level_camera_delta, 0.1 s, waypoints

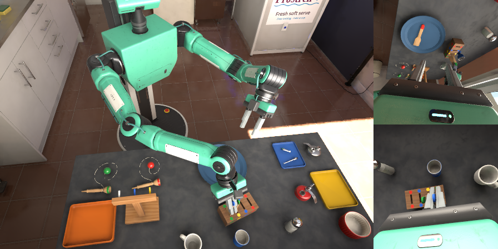R 171 781 242, 22 86 -46, -91 1 -42, 3. L 249 670 513, -30 82 -48, 52 -28 -80, 52. Camera 896, 1 78 62, 100 -1 0

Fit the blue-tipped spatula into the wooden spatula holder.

R500526500499499499497 L500500500500500500500
